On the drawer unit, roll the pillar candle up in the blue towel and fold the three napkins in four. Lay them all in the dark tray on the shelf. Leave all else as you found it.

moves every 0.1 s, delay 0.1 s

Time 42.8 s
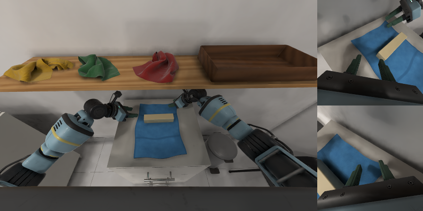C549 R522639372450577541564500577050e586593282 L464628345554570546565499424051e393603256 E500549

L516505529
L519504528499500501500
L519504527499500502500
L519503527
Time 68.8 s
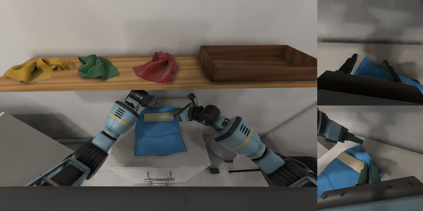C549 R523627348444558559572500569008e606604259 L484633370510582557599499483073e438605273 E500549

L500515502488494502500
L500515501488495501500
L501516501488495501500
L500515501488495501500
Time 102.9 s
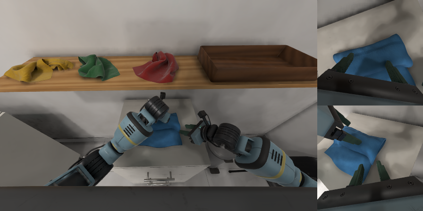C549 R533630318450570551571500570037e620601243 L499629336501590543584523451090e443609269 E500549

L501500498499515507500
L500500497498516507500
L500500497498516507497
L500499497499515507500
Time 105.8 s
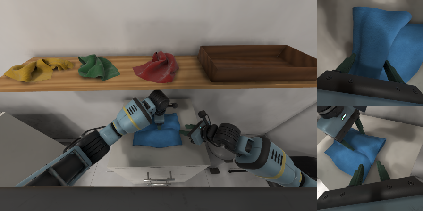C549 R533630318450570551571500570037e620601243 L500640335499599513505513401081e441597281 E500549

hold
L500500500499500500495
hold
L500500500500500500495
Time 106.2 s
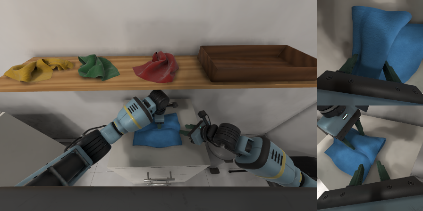C549 R533630318450570551571500570037e620601243 L500640335499600509505509400071e442597281 E500549

hold
L500500500500500500495
hold
L500500500500500500495
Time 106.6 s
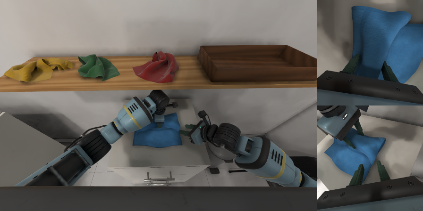C549 R533630318450570551571500570037e620601243 L500640335499600509505509400061e442596281 E500549

hold
L500500500500500500495
hold
L500500500500500500495
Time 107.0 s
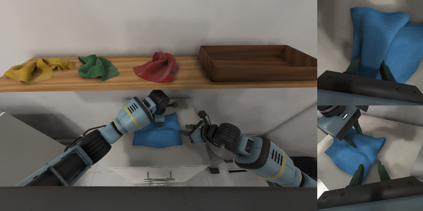C549 R533630318450570551571500570037e620601243 L500640335499600509505509400051e442597281 E500549

hold
L500500500500500500495
hold
hold
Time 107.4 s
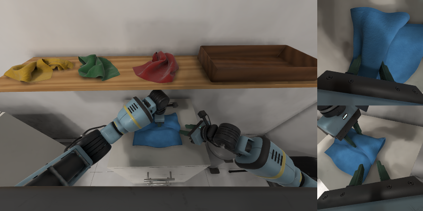C549 R533630318450570551571500570037e620601243 L500640335499600508505509400046e442597281 E500549

hold
L500498500505500500495
L500495500509500500500
L499493500511500500500
L500491500511500500500
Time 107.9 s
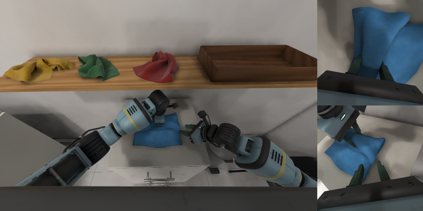C549 R533630318450570551571500570037e620601243 L500639335499599515505515401046e440598280 E500549

L500492500513500501500
L500493500515500501500
L500493500516500501500
L500493500515500500500
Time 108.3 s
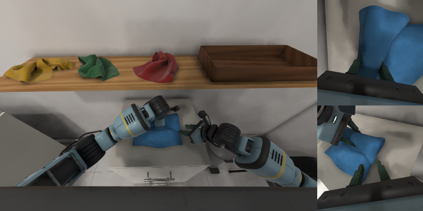C549 R533630318450570551571500570037e620601243 L499636335498593537504537407046e434601277 E500549

L500495501514500500500
L500497502514500501500
L500498502514500501500
L500499501513500500500
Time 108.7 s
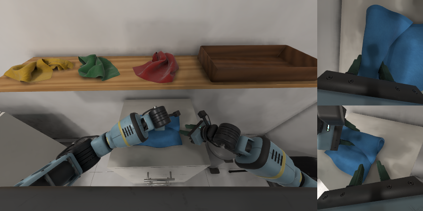C549 R533630318450570551571500570037e620601243 L500634336497584554504554416046e432603276 E500549

L500499501513500500500
L501498502513500501500
L500499502512500501500
L500500502512500500500
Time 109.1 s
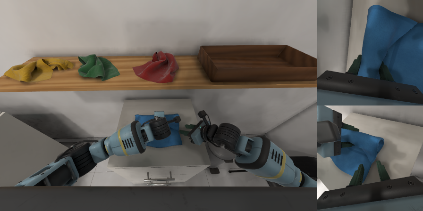C549 R533630318450570551571500570037e620601243 L500634336497572569503570428046e429605273 E500549

L499501502512500500500
L500501502512500501500
L500500502512500501500e498501498
L500501502511500500500
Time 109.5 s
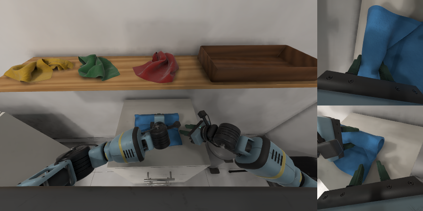C549 R533630318450570551571500570037e620601243 L500634337496558581502581442046e428607271 E500549

L500503502
L500506500502500500500
L500504500
hold
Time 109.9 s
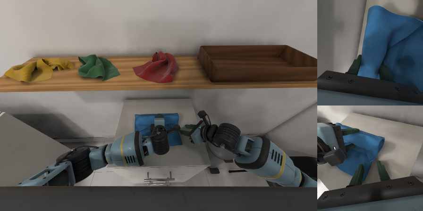C549 R533630318450570551571500570037e620601243 L500636338496550587502587450046e427608270 E500549

hold
hold
L500490501501500501500
L500481502502500501500
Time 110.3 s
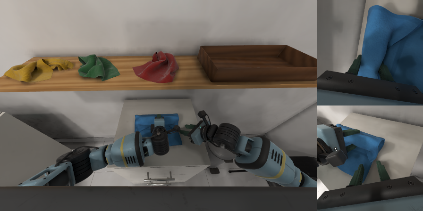C549 R533630318450570551571500570037e620601243 L500636338496550587502587450046e427608270 E500549

L500477503502500500500
L500481503502499500500
L500491500502500500500
L500503495
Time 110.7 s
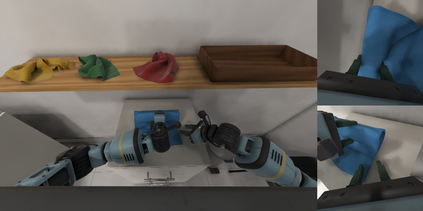C549 R533630318450570551571500570037e620601243 L500628339496547588502588453046e428606271 E500549

L499511492
L500511492
L500509493
L500507493499499500500
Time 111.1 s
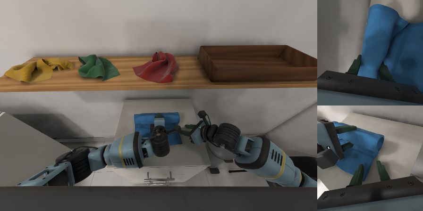C549 R533630318450570551571500570037e620601243 L500632336496547588502588453046e427608270 E500549

L500506492
L500505492e499501499
L500506492
L500506493499500500500
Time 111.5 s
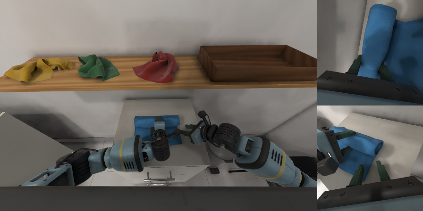C549 R533630318450570551571500570037e620601243 L500635333495547588502588453046e427609268 E500549

hold
hold
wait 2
L500500499
L500501500500500500517
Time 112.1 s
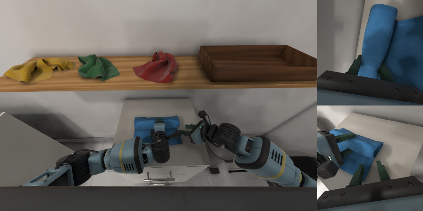C549 R533630318450570551571500570037e620601243 L500636332496548587502588452046e427610267 E500549

L500499501
L500494500500500500520
L500489486
L500485475499500500506
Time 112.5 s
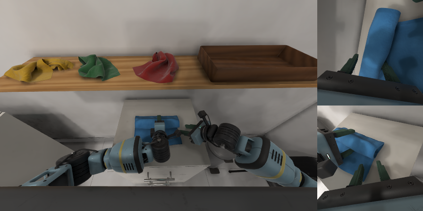C549 R533630318450570551571500570037e620601243 L500634331496548587502588452068e427609268 E500549

L500488480495500500500
L500497492490500500505
L500501499488500500500
L500502499488500500505
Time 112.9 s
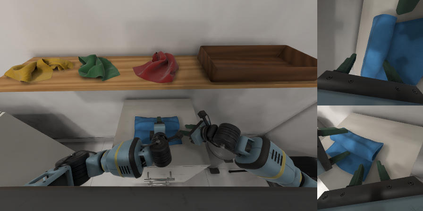C549 R533630318450570551571500570037e620601243 L500631324496557582503582443078e426610267 E500549

L500501499488500499500
L500501499487500499500
L500503501487500500500e504495507
L500505503487500500500
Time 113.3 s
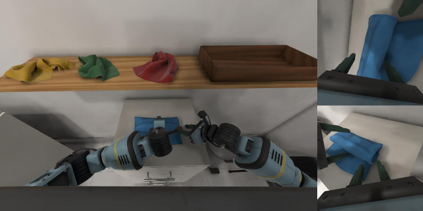C549 R533630318450570551571500570037e620601243 L500631324497571570503570429083e428609268 E500549

L500505503487500499500
L500505503487500499500
L500505503487500500500
L500505503487500500500
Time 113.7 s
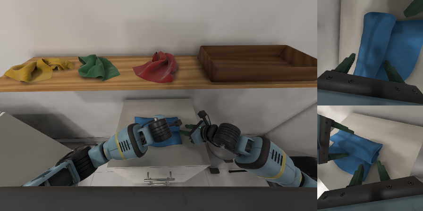C549 R533630318450570551571500570037e620601243 L500634325497584555504555417083e430607271 E500549

L500506503487500499500
L500506502487500499500
L500506502487500500500
L500505502487500500500
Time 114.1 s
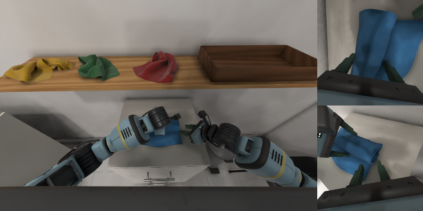C549 R533630318450570551571500570037e620601243 L500637327498594535504535406083e435605274 E500549

L500506502487500499500
L500506502487500499500
L500505502487500500500
L500504502488500500500
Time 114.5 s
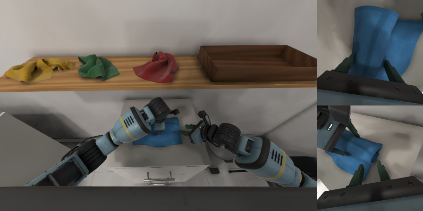C549 R533630318450570551571500570037e620601243 L500639327499599516505516401083e439603276 E500549

L501503501492500499500
hold
hold
L500500500501500500495
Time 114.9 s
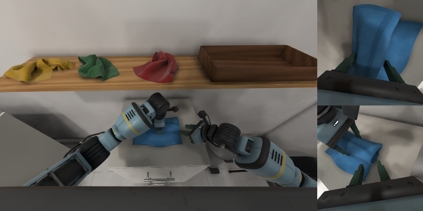C549 R533630318450570551571500570037e620601243 L500640328500600508505508400083e440602277 E500549

hold
hold
hold
hold
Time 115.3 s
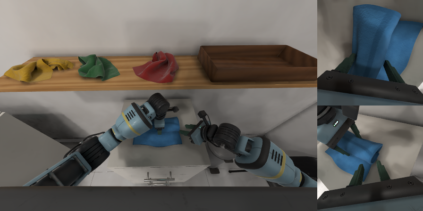C549 R533630318450570551571500570037e620601243 L500640328500600509505509401081e440602277 E500549

L499500500500500501495
L499500500500500500495
L500500500500500500495
L500500500500500500495
